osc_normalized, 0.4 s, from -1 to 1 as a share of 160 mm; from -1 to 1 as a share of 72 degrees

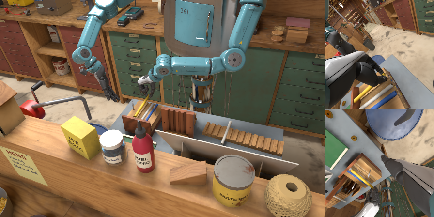R 475 -159 173, -35 89 -29, -6 -33 -94, 30, tips 55 104 74, 27 144 97, 4 153 102. L 388 -79 110, -4 -1 -100, -23 97 0, 0, tips 16 -36 124, 16 -57 126, 6 -45 63. Base. Camera 1099 591 835, -59 -49 -64, -59 80 -6

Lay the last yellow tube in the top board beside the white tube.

[0.000, 0.000, 0.000, 0.000, 0.000, 0.000, 0.38, 0.000, 0.000, 0.000, 0.000, 0.000, 0.000, 0.000, 0.000, 0.000, 0.035, 0.012, -0.080, -0.005, 0.005, 0.000, 1.00, 0.000, 0.000, 0.000, 0.000, 0.000, 0.000, 0.000, 0.000, 0.000, 0.000, 0.000, 0.000]
